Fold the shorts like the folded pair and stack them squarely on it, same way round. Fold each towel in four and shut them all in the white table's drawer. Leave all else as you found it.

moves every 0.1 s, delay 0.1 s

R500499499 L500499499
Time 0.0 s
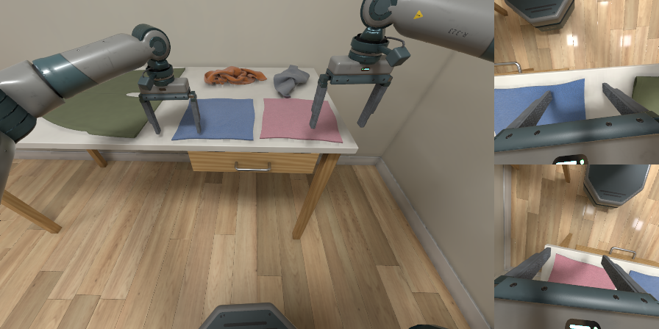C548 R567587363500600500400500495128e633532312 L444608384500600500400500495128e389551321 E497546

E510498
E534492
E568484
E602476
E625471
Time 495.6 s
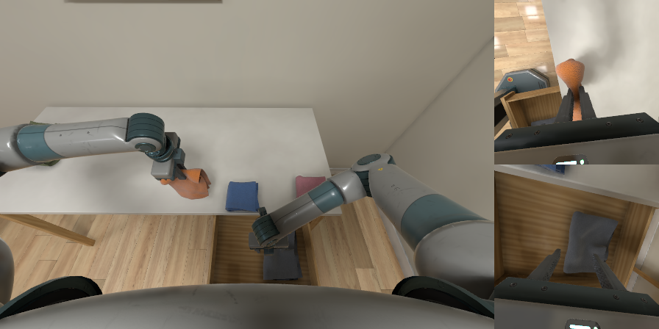C556 R528712288514599500599486500080e594616317 L451650335500598520500480598015e370582305 E500555

R516465502e516477510 L539499485
R518465504500501499500 L537500484
R521468505 L535500483
R524471507500501499500 L534501482
R527475511500501499500 L532501481
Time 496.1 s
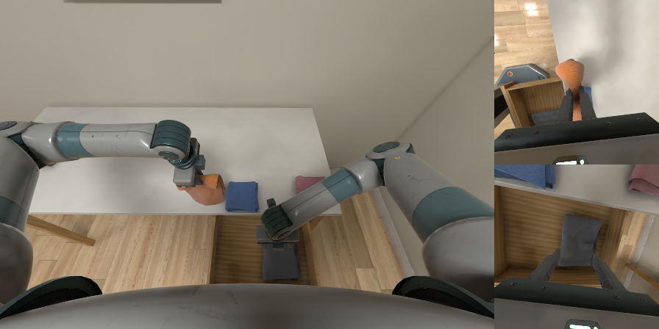C556 R535698290514599500599486499080e602606320 L466650330500598520500480598015e383587315 E500555

R528479514 L532501481
R528483519500501499500e529471500 L530501481
R527485521 L529501480
R527487524500501499500 L527503478e533509514
R527488525 L526505475e534504515
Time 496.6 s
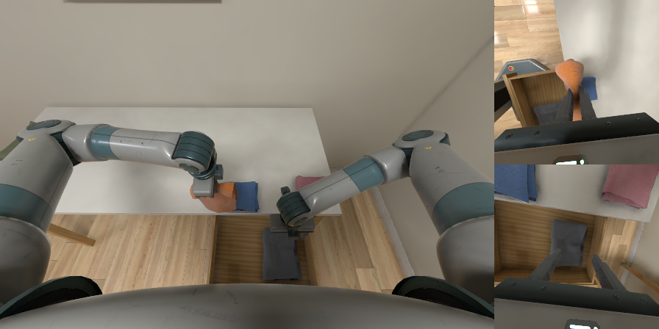C556 R546690297515599500599485498080e614595319 L478651322500598520500480598015e397593321 E500555

R526490526500501499500 L526508472e536501516
R525491528 L526511469e538497517
R523493529 L525516468e539499515
R522494530500501499500 L522518470e536507509
R519496532 L518521474e528515503
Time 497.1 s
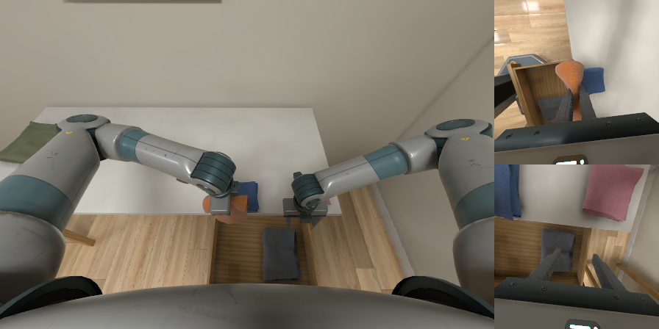C556 R556687309515599499599485497080e623586317 L489656311500598521500479598015e412593328 E500555

R517498533 L514522480e520520497
R515500534 L509525487
R514502534501501499500 L505527492
R512505534 L503532495
R511506535501501499500 L502535497
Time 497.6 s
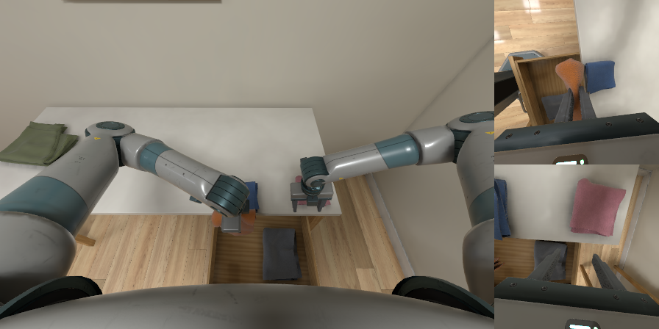C556 R563687323516599499599484496080e626581316 L494666305500598520500480598015e418602326 E500555

R510508535e495496505 L501538498
R509509535500501499500 L501538498
R507511535 L500538499
R505512535 L500537501
R504513534 L499536504
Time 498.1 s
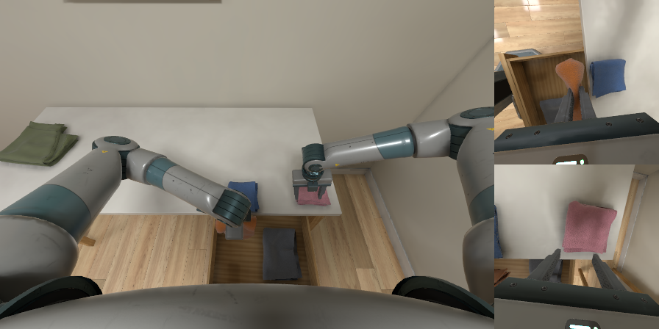C556 R567691337517598499598482494080e624580318 L495682304499598520500480598015e417610321 E500555

R503513532501501500500 L499533507
R501510522 L499523506
R500505512
hold
hold
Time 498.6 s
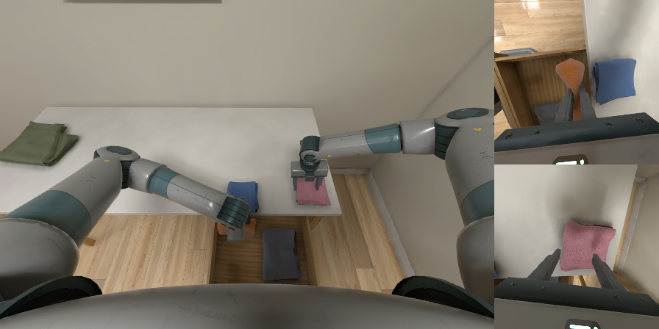C556 R568695348518598499598482493080e621582319 L495692306500598520500480598015e415613318 E500555

hold
L499499499501499500500
hold
hold
hold
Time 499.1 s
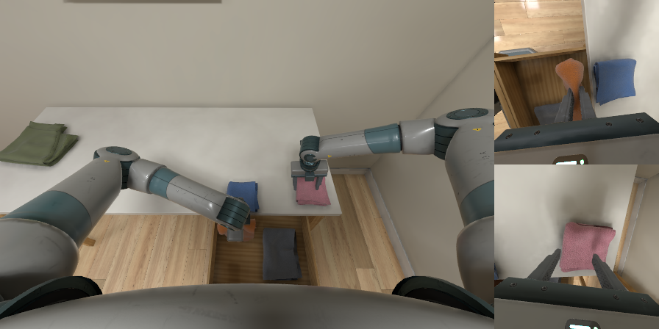C556 R568695348517598499598483493080e621582320 L495692306500598521500479598015e415613318 E500555

hold
hold
R498498499
hold
hold
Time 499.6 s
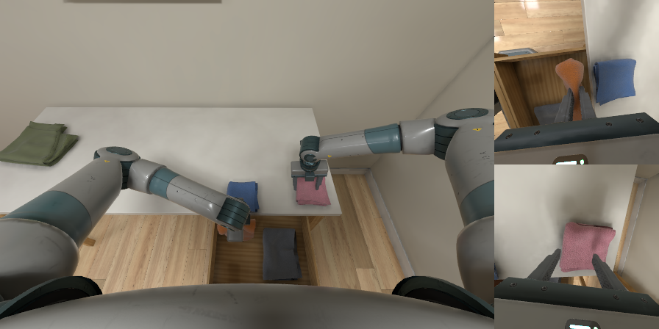C556 R568695348517598499598483493080e621582320 L495692306500598521500479598015e415613318 E500555

hold
hold
R499499499
hold
hold
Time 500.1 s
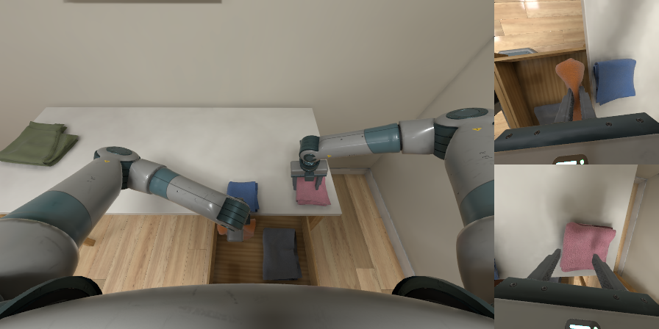C556 R567695348517598499598483493080e621582320 L495692306500598521500479598015e416613318 E500555

hold
hold
hold
hold
hold
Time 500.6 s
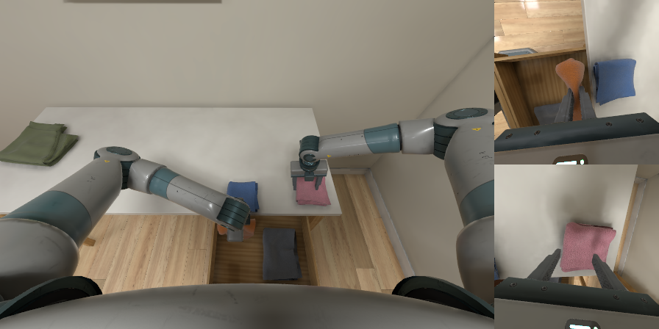C556 R567695348517598499598483493080e621582320 L495692306500598521500479598015e416613318 E500555

hold
hold
hold
hold
hold
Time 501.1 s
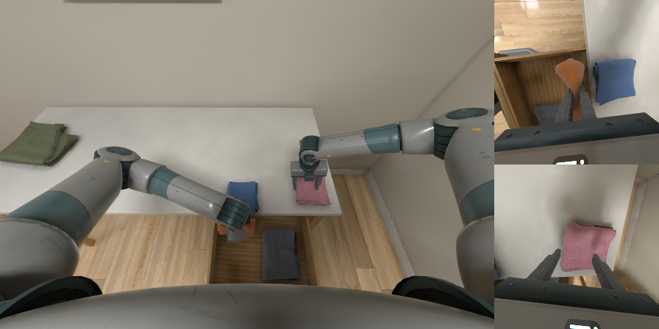C556 R567695348517598499598483493080e621582320 L495692306500598521500479598015e416613318 E500555

hold
hold
hold
hold
hold
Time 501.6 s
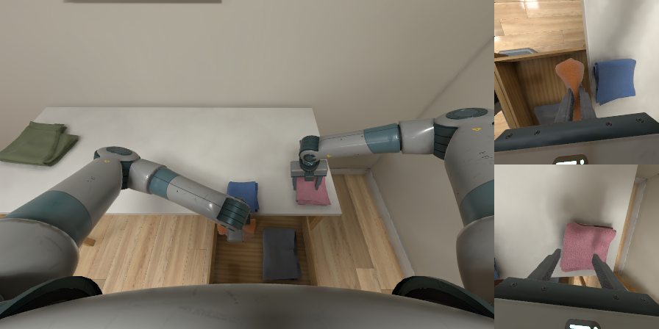C556 R567695348517598499598483493080e621582320 L495692306500598521500479598015e416613318 E500555

hold
hold
hold
hold
hold
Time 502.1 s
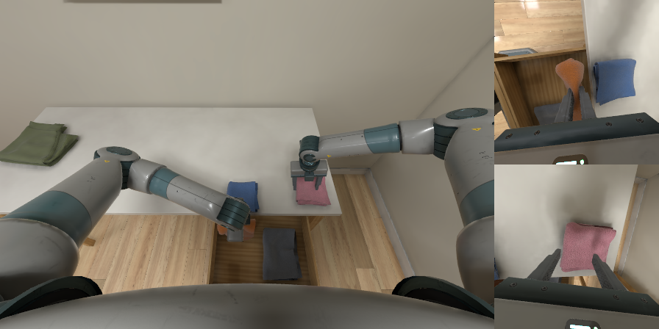C556 R567695348517598499598483493080e621582320 L495692306500598521500479598015e416613318 E500555

hold
hold
L499501506
L499503512e497492504
L498504518
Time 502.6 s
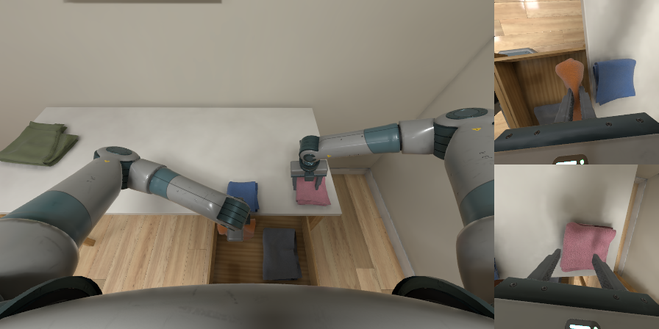C556 R567695348517598499598483493080e621582320 L495693308500598521500479598015e415613318 E500555

L498504520
L498504520
L499504520
L499502514
L499501507
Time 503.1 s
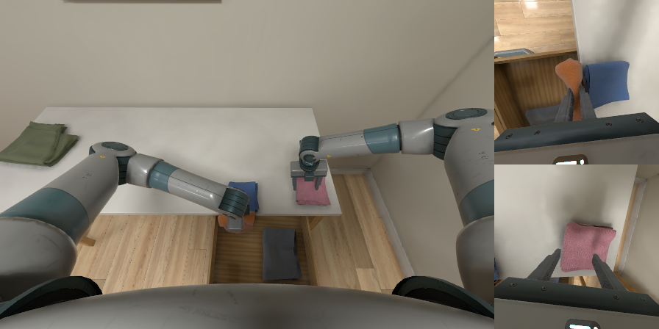C556 R567695348517598499598483493080e621582320 L494695316499598521500479598015e414610320 E500555

hold
hold
hold
hold
hold
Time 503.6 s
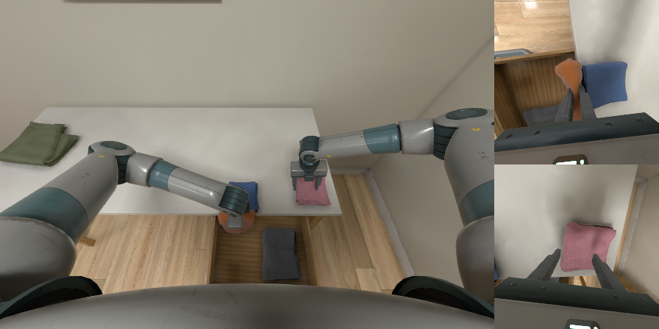C556 R567695348517598499598483493080e621582320 L494695317500598521500479598015e414610320 E500555

hold
hold
hold
hold
L500508496
